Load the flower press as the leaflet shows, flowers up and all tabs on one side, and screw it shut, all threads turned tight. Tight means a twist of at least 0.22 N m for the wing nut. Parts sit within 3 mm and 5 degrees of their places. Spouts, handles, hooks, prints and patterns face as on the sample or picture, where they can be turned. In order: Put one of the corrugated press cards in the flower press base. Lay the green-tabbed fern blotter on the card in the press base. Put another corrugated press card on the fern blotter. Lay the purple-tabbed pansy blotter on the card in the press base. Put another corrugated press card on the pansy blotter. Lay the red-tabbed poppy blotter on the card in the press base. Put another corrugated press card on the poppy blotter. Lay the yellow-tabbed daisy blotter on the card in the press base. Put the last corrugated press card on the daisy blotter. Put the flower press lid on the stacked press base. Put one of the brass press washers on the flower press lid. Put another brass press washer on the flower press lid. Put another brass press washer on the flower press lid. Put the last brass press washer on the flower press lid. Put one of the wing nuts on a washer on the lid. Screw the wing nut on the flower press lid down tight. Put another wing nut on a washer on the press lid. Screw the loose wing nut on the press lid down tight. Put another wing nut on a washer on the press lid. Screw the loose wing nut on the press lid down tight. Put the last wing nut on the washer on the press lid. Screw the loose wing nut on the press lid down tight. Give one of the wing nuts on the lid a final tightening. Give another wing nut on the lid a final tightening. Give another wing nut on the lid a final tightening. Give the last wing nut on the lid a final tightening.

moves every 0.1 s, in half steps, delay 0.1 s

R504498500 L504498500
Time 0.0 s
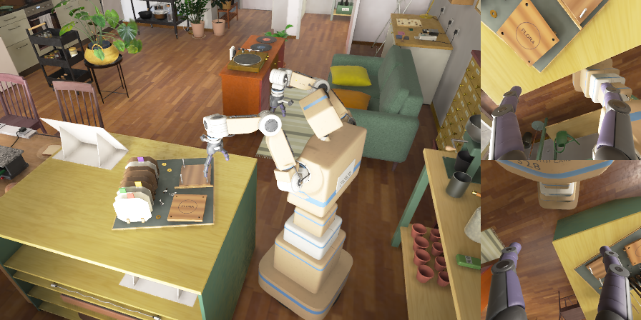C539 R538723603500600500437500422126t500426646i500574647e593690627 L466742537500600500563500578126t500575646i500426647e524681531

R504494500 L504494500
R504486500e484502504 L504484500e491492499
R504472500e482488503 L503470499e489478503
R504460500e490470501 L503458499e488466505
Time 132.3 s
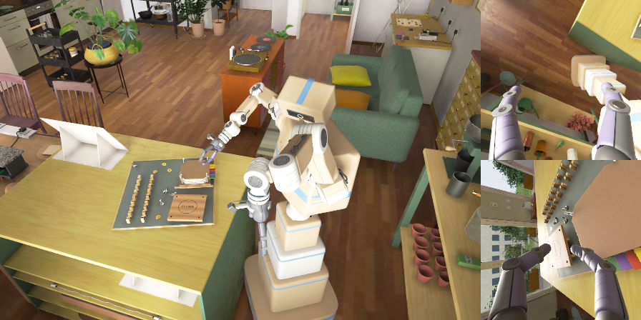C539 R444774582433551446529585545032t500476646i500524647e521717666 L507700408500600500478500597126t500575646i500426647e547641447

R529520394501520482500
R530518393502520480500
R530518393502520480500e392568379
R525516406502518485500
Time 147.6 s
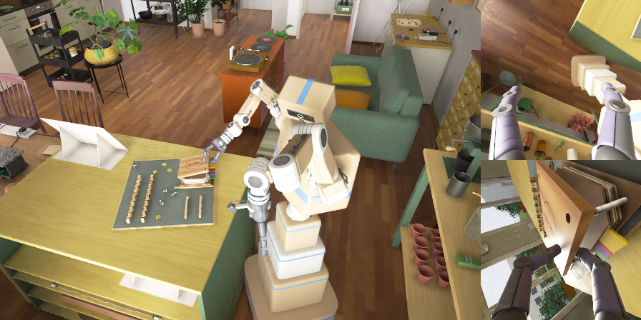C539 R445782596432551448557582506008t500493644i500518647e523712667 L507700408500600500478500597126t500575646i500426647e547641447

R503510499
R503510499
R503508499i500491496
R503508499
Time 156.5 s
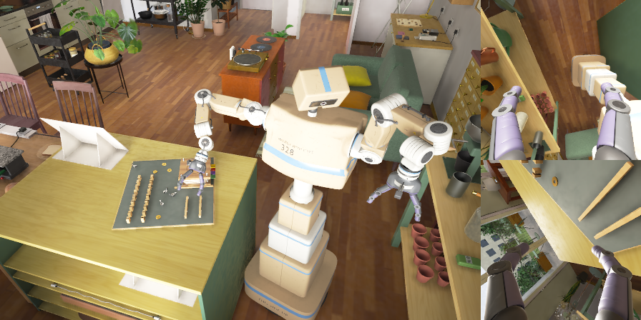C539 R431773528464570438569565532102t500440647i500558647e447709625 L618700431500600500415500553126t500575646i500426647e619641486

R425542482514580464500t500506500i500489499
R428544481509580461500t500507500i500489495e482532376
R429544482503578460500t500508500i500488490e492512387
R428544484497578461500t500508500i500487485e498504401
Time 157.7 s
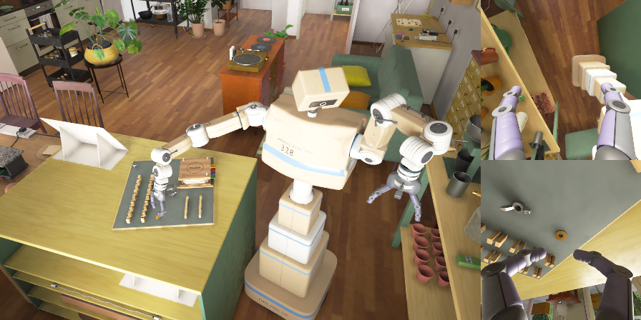C539 R391798519476595483559500420038t500471631i500526631e444720569 L618700431500600500415500553126t500575646i500426647e619641487

Rt500493503i500499500
R502498501t500502499i500501500
R502512501499500502500
R503526499
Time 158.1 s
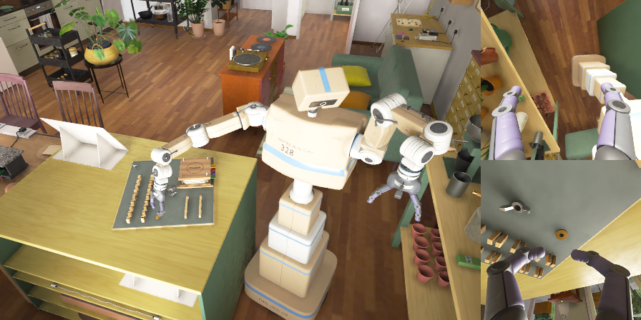C539 R390798519475595482559500419039t500468633i500523630e444720569 L618700431500600500415500553126t500575646i500426647e619641487

R503534502
R503534502
R505528503
R505522503499502502500
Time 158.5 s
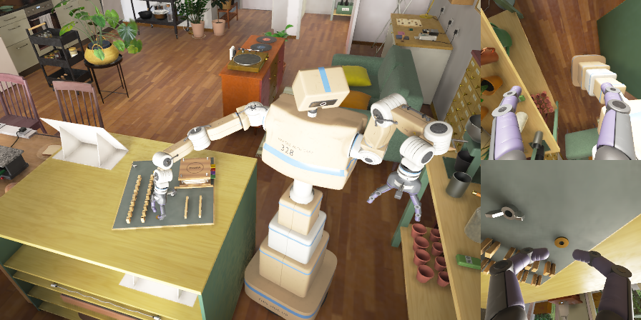C539 R390805518475595482559500419034t500474630i500525630e446724567 L618700431500600500415500553126t500575646i500426647e619641486

R505512503
hold
hold
R503498502
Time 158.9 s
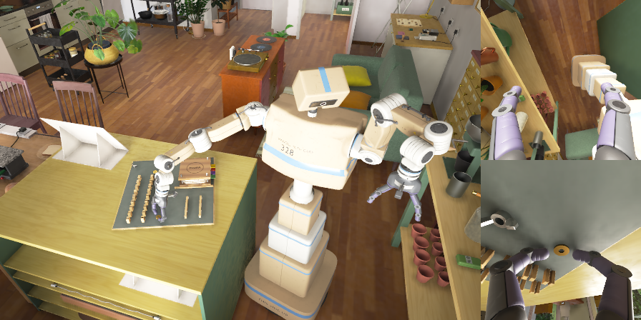C539 R390809518474595482558500419034t500474630i500525630e447725566 L618700431500600500415500553126t500575646i500426647e619641486

hold
Ri500500501
Rt500504500i500496501
hold
Rt500504500i500495500
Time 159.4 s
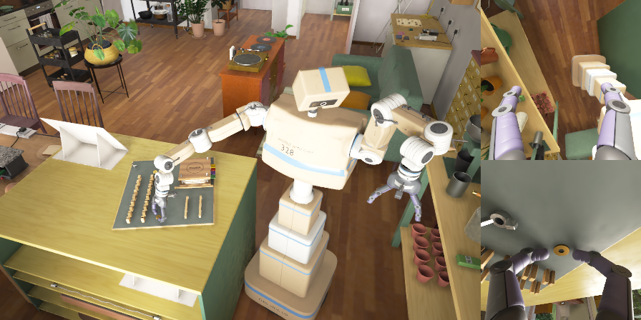C539 R390809518474595482558500419033t500475630i500524630e447725566 L618700431500600500415500553126t500575646i500426647e619641486

R504498505500500500500t500503500i500495500
Ri500495500
Rt500502500i500495500
R504496505t500503500i500496500
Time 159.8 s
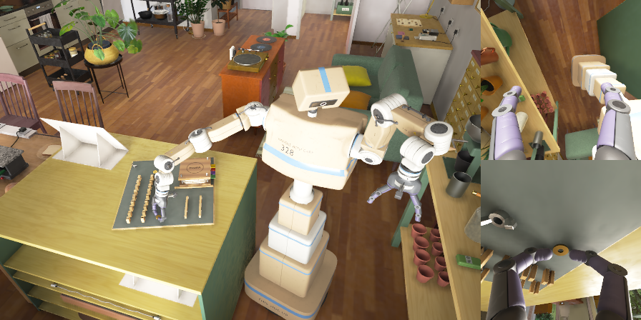C539 R390809518474595482558500419023t500480630i500519630e447725566 L618700431500600500415500553126t500575646i500426647e619641486

Ri500496500
R503498502t500503500i500496500
Rt500503500i500496500
Rt500500499i500498500
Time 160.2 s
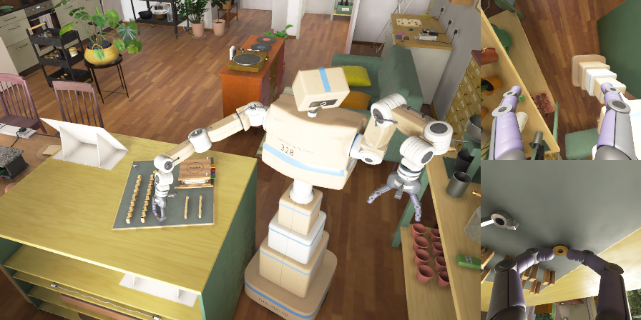C539 R390809518474595482558500419017t500482630i500516630e447725565 L618700431500600500415500553126t500575646i500426647e619641486

Rt500502499i500495498
R503498502
Rt500504499i500495498
R505496503
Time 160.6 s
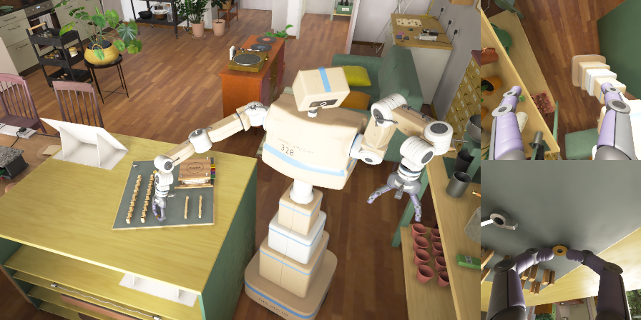C539 R390809518474595482558500419017t500481630i500515630e447725565 L618700431500600500415500553126t500575646i500426647e619641486

hold
Rt500503499
R505494503t500502499i500497498
R505476503
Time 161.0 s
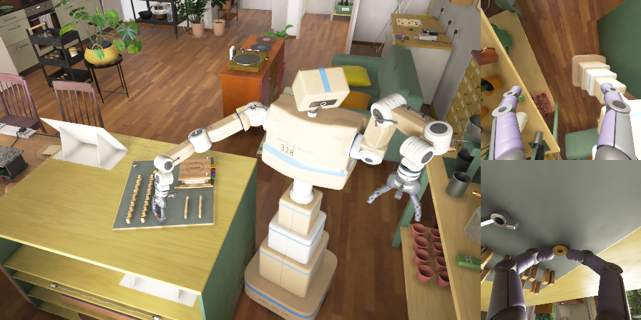C539 R390809518474595482558500419017t500482630i500515630e447725566 L618700431500600500415500553126t500575646i500426647e619641486

R503456502i500496499
R503446502i500497499
R505452503
R505468503
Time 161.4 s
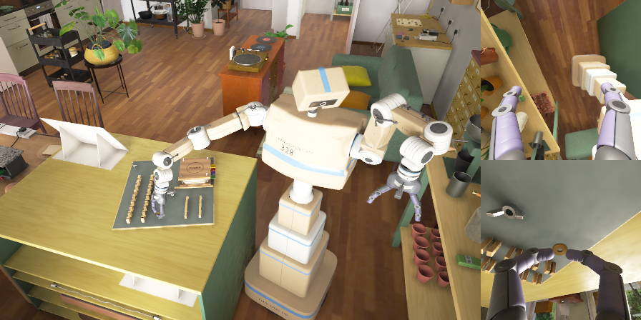C539 R390802518474595482558500419017t500482630i500515631e445723569 L618700431500600500415500553126t500575646i500426647e619641487

hold
hold
hold
hold
hold
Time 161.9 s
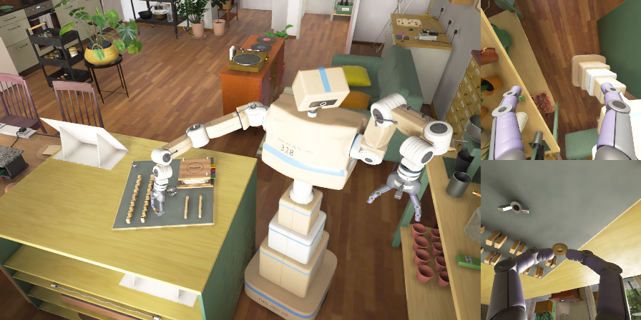C539 R390799518474595482558500419017t500482630i500515631e444721570 L618700431500600500415500553126t500575646i500426647e619641486

hold
R506496501
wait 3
R505494503 L503498502
R505484503e501490494 L503490502e502492497
R503472502e504478493 L503476502e502478497
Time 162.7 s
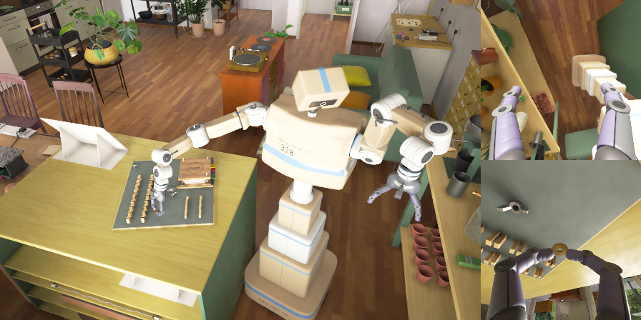C539 R390799518474595482558500419017t500482630i500515631e444721570 L618700431500600500415500553126t500575646i500426647e619641486

R503460502e505466491 L503464502e500466496
R505452503e504460493 L503454502e509460493
R505442503e501452494 L503444502e520456493
R505442503e501452494 L503444502e520456493
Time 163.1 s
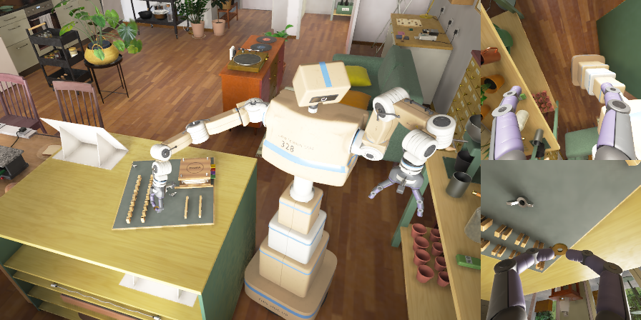C539 R390792518474595482558500419017t500482630i500515631e444715570 L618693431500600500415500553126t500575646i500426647e620634487

R503450502e502456492 L503452502e509460493
R503456502e503458490 L503458502e499460495
R503456502e503458490 L502460501e497460494
R504454500e502458492 L502458501e501460494
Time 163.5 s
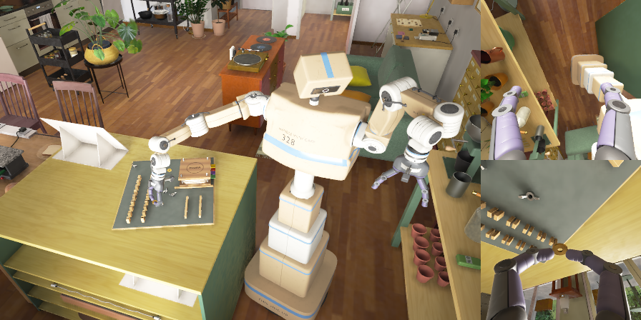C539 R390782518474595482558500419017t500482630i500515631e444706570 L618683431500600500415500553126t500575646i500426647e622625487

R506452501e502458492 L503454502e504460493
R506452501e502456492 L505454503e503458495
R505452503e502456492 L503456502e499458495
R505454503e502458492 L503458502e496458495
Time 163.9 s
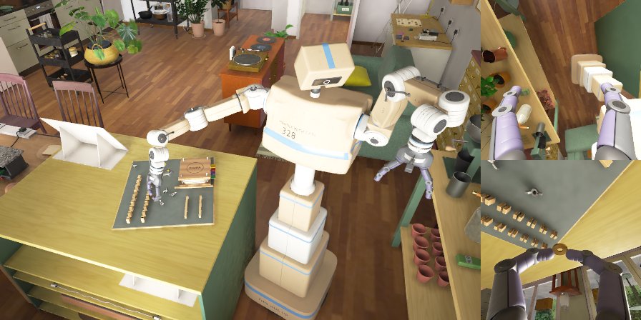C539 R390772518474595482558500419017t500482630i500515631e444697570 L618674431500600500415500553126t500575646i500426647e623616487

R503452502e502456492 L503454502e501458494
R503452502e502456492 L503454502e501458494
R505452503e502456492 L503456502e500458496
R505454503e502456492 L503458502e496458495
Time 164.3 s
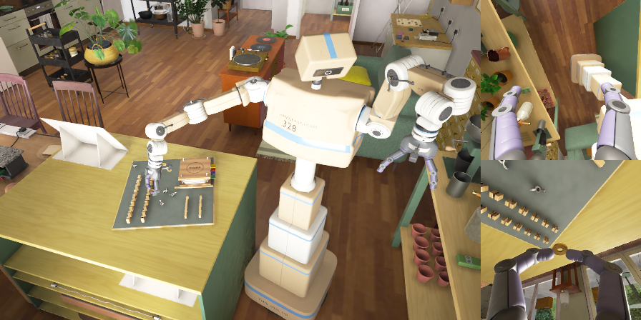C539 R390763518474595482558500419017t500482630i500515631e444688570 L618665431500600500415500553126t500575646i500426647e622607486

R505460503e503460490 L502464504e487460495
R505472503e506470490 L502476504e481468493
L503488502
L503496502
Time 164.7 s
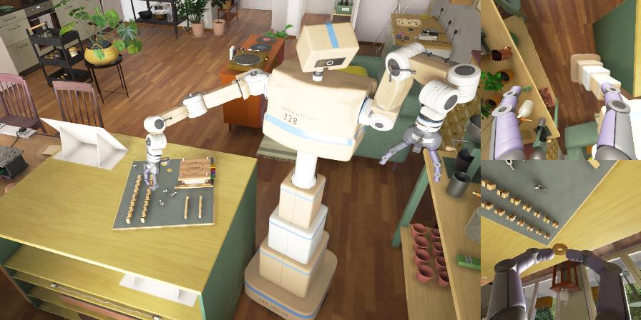C539 R390756518475595482558500419017t500482630i500515631e445680570 L618658431500600500415500553126t500575646i500426647e620598487

hold
hold
hold
hold
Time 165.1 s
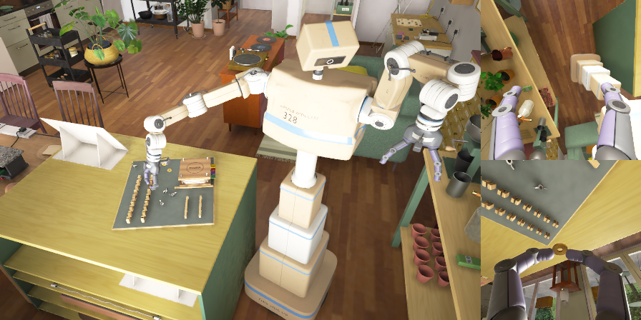C539 R390756518474595482558500419017t500482630i500515631e445680570 L618657431500600500415500553126t500575646i500426647e619598487

B495500503
B485499509
B473499516
B463498523
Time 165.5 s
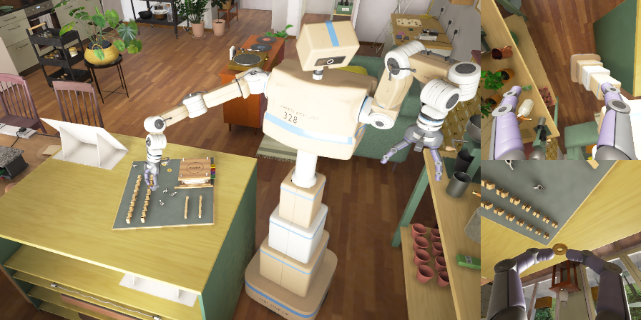C539 R391756518475595482559500419017t500482630i500515631e446680571 L620658432500600501415500552126t500575646i500426647e622598490

B453497529
B444496534
B436496539
B432495542
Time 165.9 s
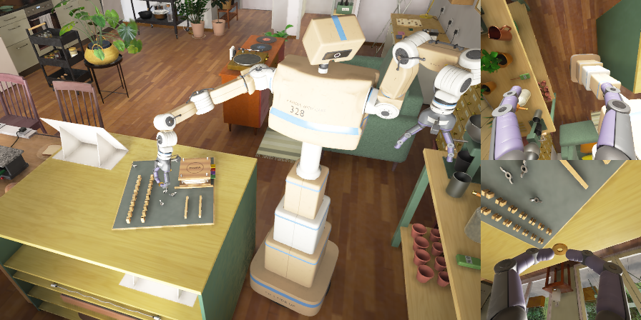C539 R404756521476595480565500424017t500482630i500515631e453680578 L639657454500600500411500546126t500575646i500426647e635597510

B430495543
B429494543
B431495542
B435495540
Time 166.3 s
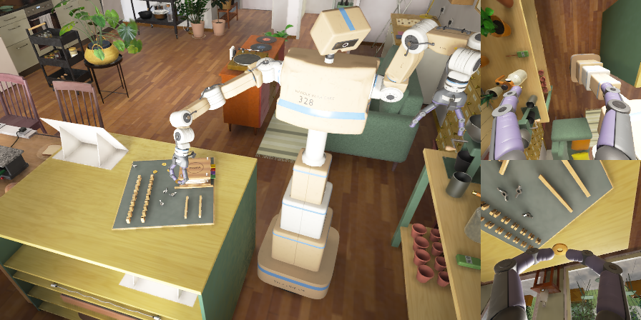C539 R423756526479595477574500432017t500482630i500515631e465680588 L664657487500600500406500535126t500575646i500426647e654598542

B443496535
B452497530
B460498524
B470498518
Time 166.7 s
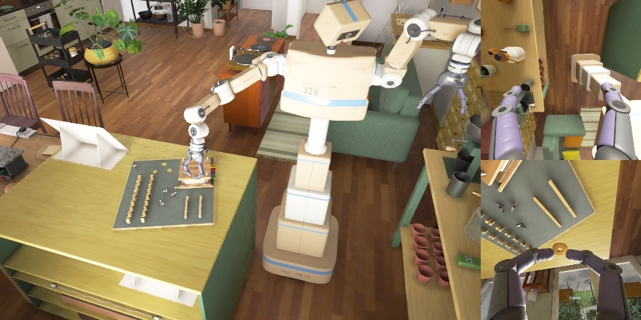C539 R439755533481595475580500440017t500482630i500515631e475680597 L682657519500600500403500525126t500575646i500426647e667598571

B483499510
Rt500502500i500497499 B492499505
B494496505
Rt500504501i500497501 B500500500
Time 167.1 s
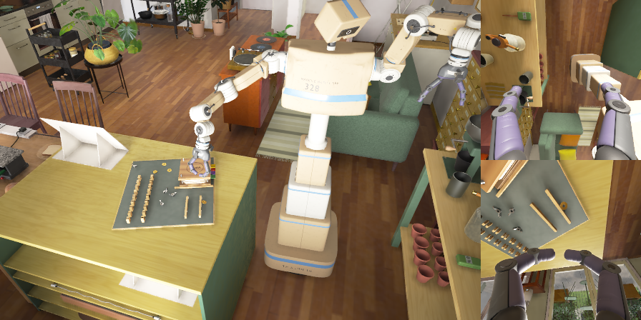C539 R444756535482595474582500443012t500484629i500512629e478680601 L688657530500600500402500521126t500575646i500426647e670598582

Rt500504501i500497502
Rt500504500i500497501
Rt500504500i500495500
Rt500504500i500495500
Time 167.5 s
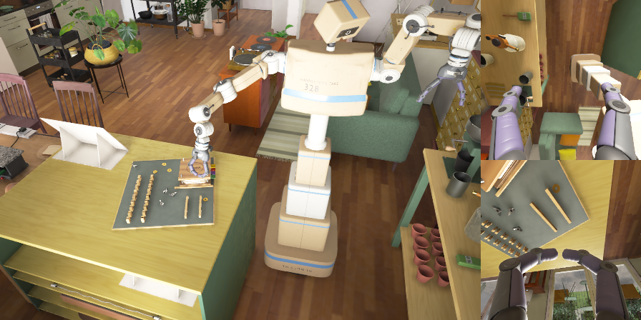C539 R444756534482595474582500443005t500488630i500509631e477680602 L687657530500600500402500521126t500575646i500426647e670598583

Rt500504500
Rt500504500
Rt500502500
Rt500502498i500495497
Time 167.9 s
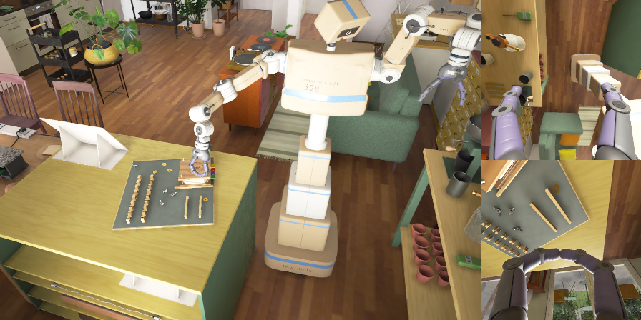C539 R443756535482595474582500443000t500492630i500506631e477680602 L687657530500600500402500521126t500575646i500426647e670598583

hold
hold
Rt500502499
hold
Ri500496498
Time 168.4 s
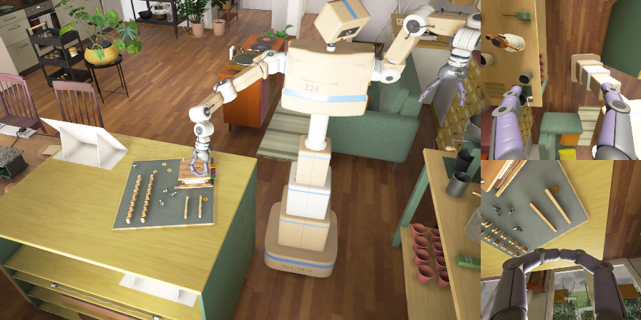C539 R444756535482595474582500443000t500492630i500505631e477680602 L688657530500600500402500521126t500575646i500426647e670598583

Rt500502499
R505498507500502500500t500501499i500497498
R504504528500510500500
R504512556500520500500
R504522584500530500500
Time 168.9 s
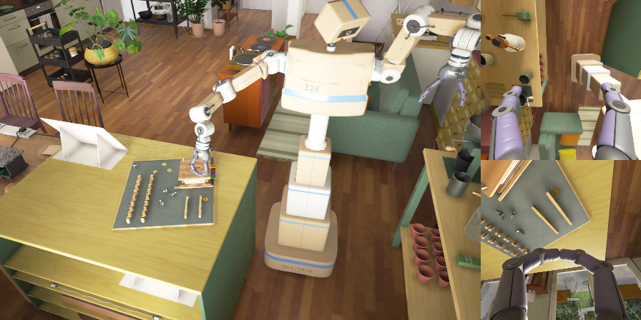C539 R444757538481595475580500440000t500491630i500505630e476681604 L688657530500600500402500521126t500575646i500426647e670598583

R506530601500536500500
R506534608500540500500
R505534610498542499500t500501499
R506534608499542497500
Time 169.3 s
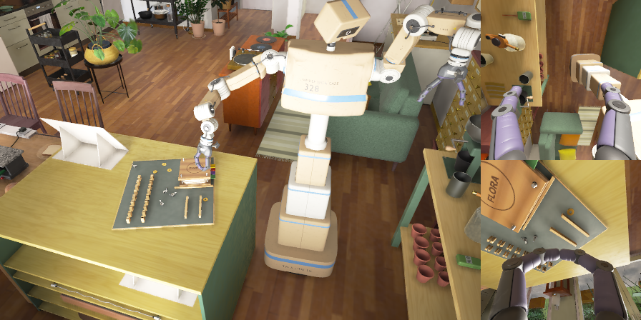C539 R444764558475595481561501421000t500491630i500505630e468688622 L687657530500600500402500521126t500575646i500426647e670598583

R506534605501542498500
R506536608501542498500
R505534607500540500500
R505534607500540500500
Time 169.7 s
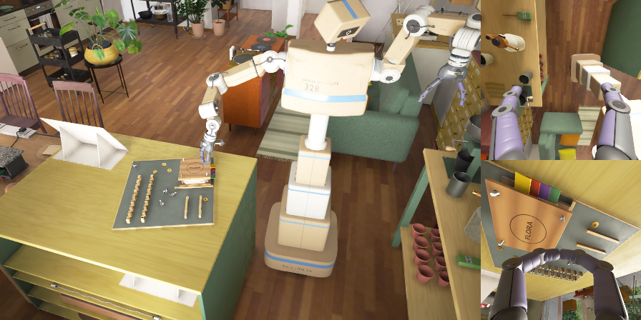C539 R444772580471595489535500406000t500491630i500504630e465688637 L687657530500600500402500521126t500575646i500426647e670598583

R505534607501542498500
R505534607501542498500
R505532603500540500500
R506526585500532500500
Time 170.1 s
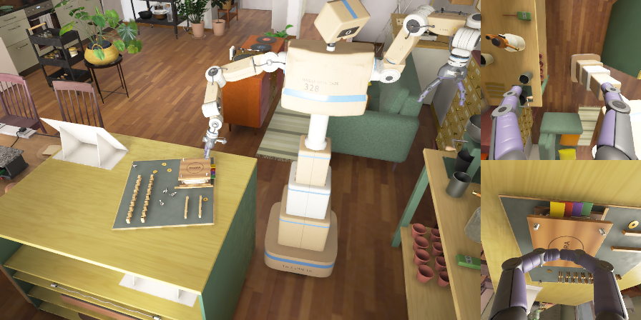C539 R445779602469595498507500400000t500491630i500504630e463684649 L687657530500600500402500521126t500575646i500426647e670598583

R505518563500524500500
R502506532i500498498
R502500513500504500500
Rt500501499i500498499
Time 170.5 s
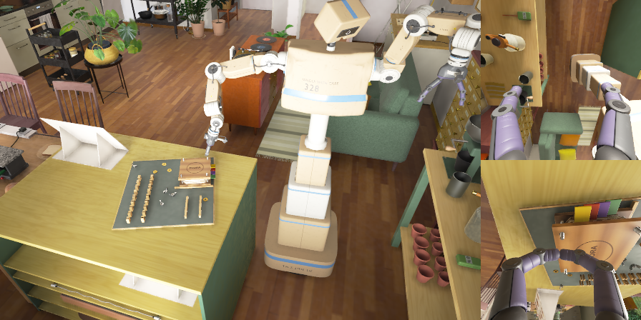C539 R445783613469595502493500400000t500491630i500505630e462681653 L687657530500600500402500521126t500575646i500426647e670598583

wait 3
R502496501
hold
hold
R502498501
hold
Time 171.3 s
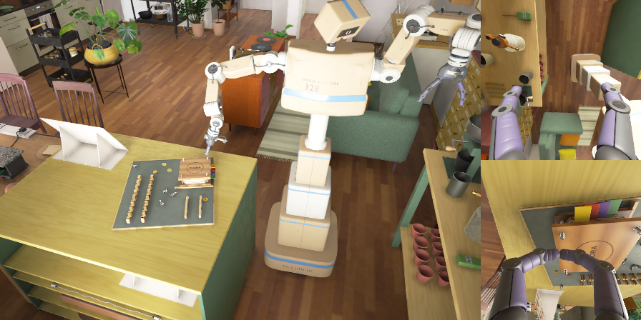C539 R445783613469595502492500400000t500491629i500505630e462681653 L687657530500600500402500521126t500575646i500426647e670598583

hold
R502476501
R503460502
R503466502
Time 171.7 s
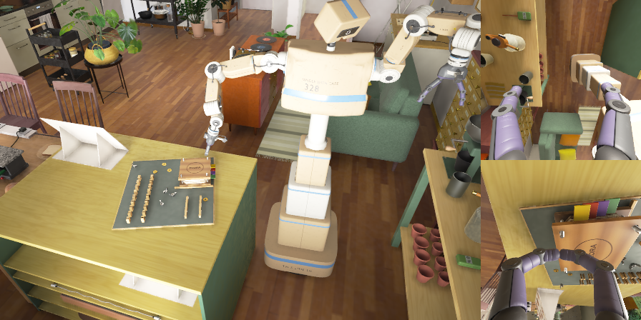C539 R445781612469595502492500400000t500491629i500505630e462680653 L687657530500600500402500521126t500575646i500426647e670598583

hold
hold
hold
B502500499
B508499497
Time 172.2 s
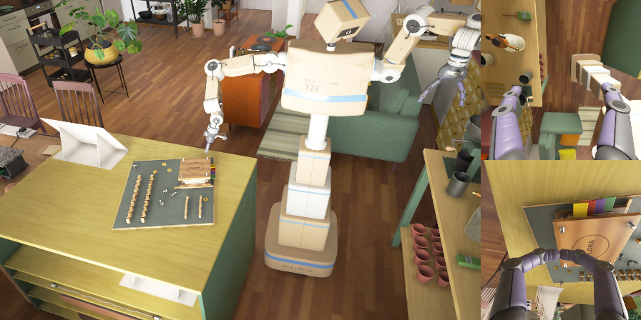C539 R445778613469595502492500400000t500491629i500505630e462678654 L687657530500600500402500521126t500575646i500426647e670598583

B517497494
B527495491
B534494489
B539493487
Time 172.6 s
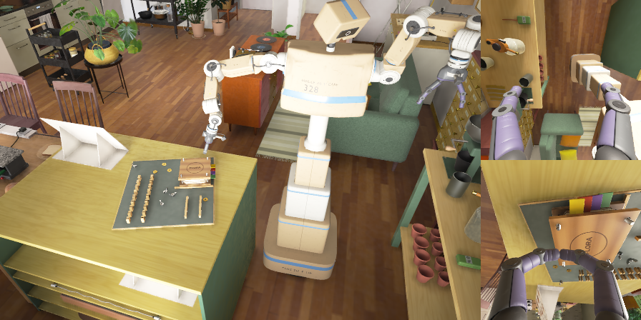C539 R443778610469595503491500400000t500491629i500505630e459678650 L684657524500600500403500523126t500575646i500426647e667598575

B541493486
B542493486
B539494486
B535494488
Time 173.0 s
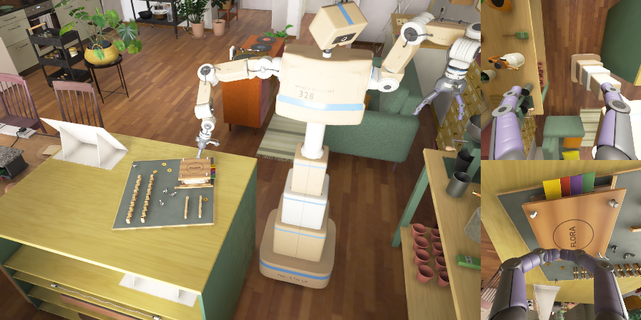C539 R435778599469595504487500401000t500491629i500505630e454678640 L672658504500600501404500527126t500575646i500426647e658598557

B529495490
B520497493
B511498496
Ri500497499
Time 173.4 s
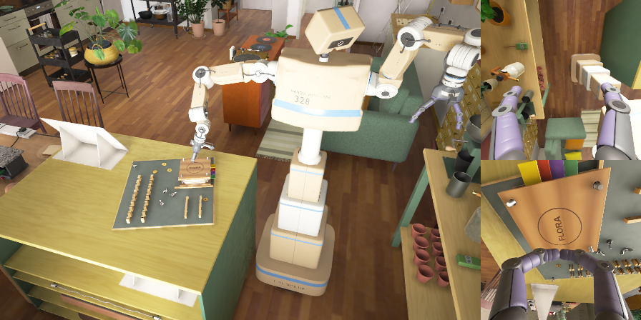C539 R429778593469595505484500401000t500491629i500505630e449677633 L664657490500600501404500529126t500575646i500426647e651598545

hold
hold
hold
hold
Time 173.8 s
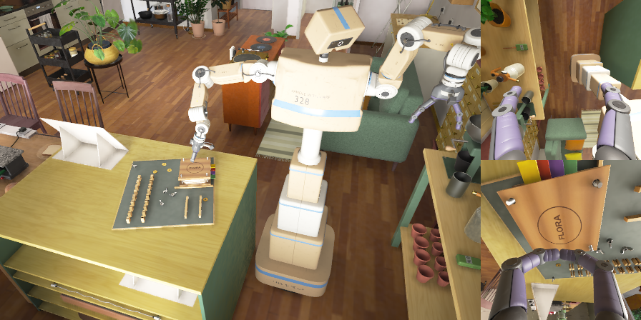C539 R429778594469595505484500401000t500491629i500504630e449677633 L664657491500600500404500529126t500575646i500426647e650598544

hold
hold
hold
hold
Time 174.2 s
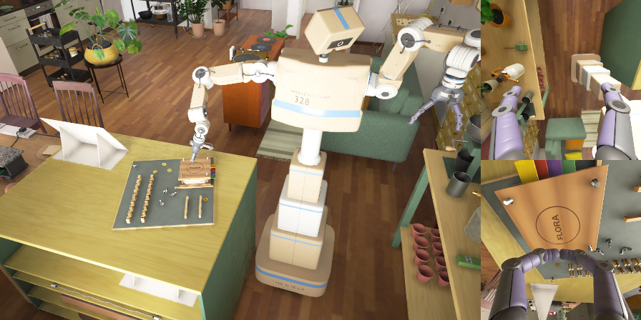C539 R429778593469595505484500401000t500491629i500504630e449678632 L663657490500600500404500529126t500575646i500426647e651598544

hold
R510502478500496500500i500498499
R520510454500492500500t500496500i500505500
R531518432500488500500t500488502i500515501
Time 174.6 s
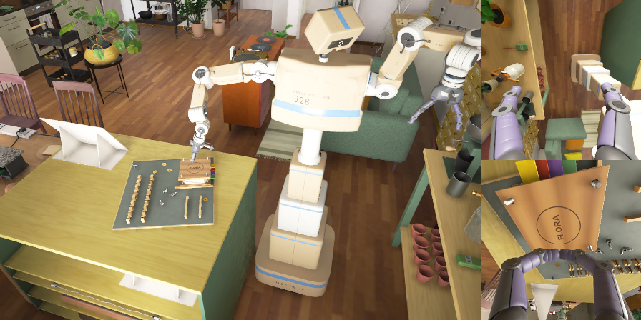C539 R429778591469595505485500401000t500491629i500504630e449679632 L663657490500600500404500530126t500575646i500426647e651598544

R536524419500486500500t500483502i500521500
R539526409500484500500
R540526408500484500500
R540526408499484502500
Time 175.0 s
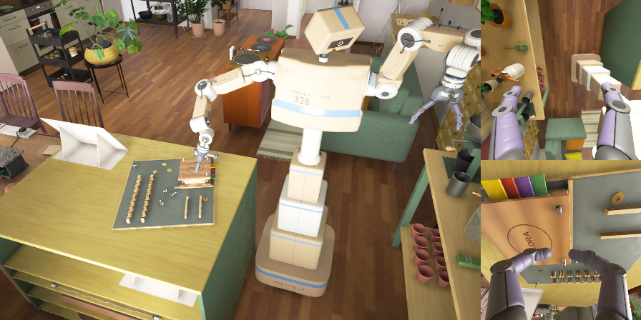C539 R436784575470595502494500400029t500476631i500521631e452693622 L663657490500600500404500530126t500575646i500426647e650598544

R538528407499484502500t500500499i500501500
R538534411499484502500t500501499
R534540422500486500500
R524542447500490500500
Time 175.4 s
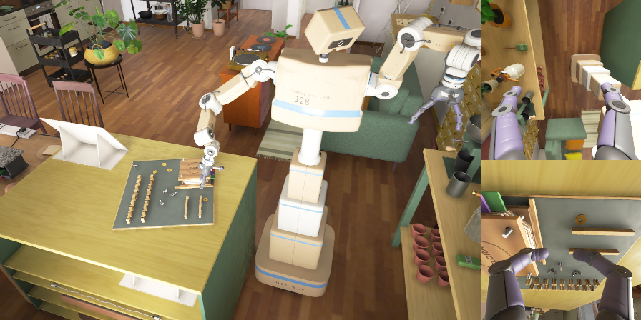C539 R443790556469595499505500400035t500474631i500525631e459703607 L663657490500600500404500530126t500575646i500426647e650598544

R511536474
R504522493497498501500
R502506501
hold
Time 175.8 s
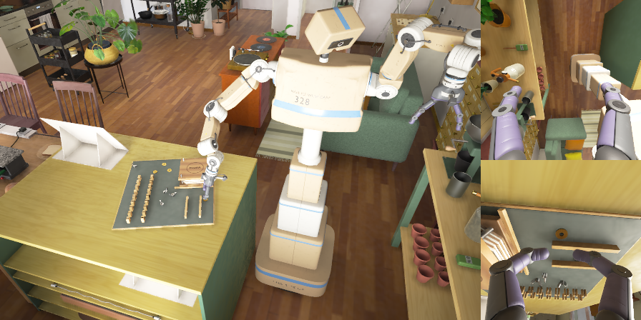C539 R446798548469595498510501401035t500474630i500525630e464707600 L663657490500600500404500530126t500575646i500426647e650598544

hold
R502514501
R502530501
R502538501
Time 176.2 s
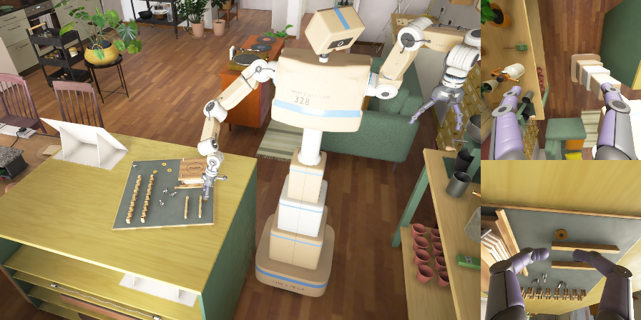C539 R446799548469595497510500401035t500474630i500525630e464708601 L663657490500600500404500529126t500575646i500426647e650598544

R501532503
R502528504
R501522503
R501512503
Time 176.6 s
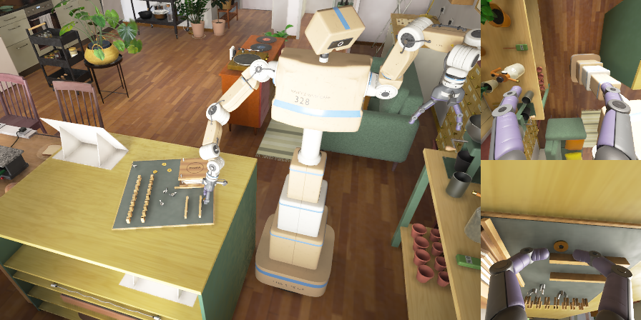C539 R446807548470595497510500401035t500474630i500525630e467710599 L663657490500600500404500530126t500575646i500426647e650598544

R502502501499500502500
hold
hold
Rt500505500i500495500
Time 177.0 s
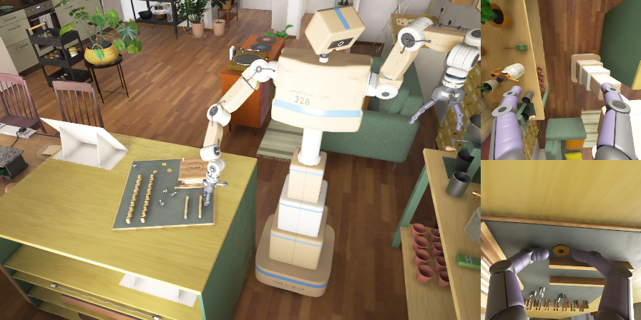C539 R446809548469595497510500401035t500474630i500525630e468711598 L664657490500600500404500530126t500575646i500426647e650598544

hold
R502498501
R501496503i500496500
Rt500502500i500496500
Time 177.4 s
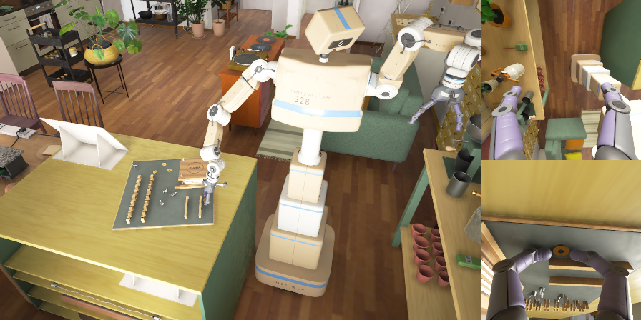C539 R446809548469595497510500401026t500478630i500521630e468711598 L663657490500600500404500530126t500575646i500426647e650598544

R501498503t500502500i500496500
Rt500503500i500496500
Rt500503500i500496500
Rt500503500i500496500
